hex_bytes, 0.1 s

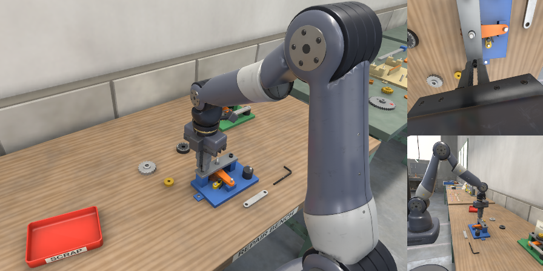R 28 552 608, 0 100 0, 76 0 -65, 11. Base. Camera 641, 3 59 80, 100 -5 0

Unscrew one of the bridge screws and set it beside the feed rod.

8228A277D8008008ABFFF800800800
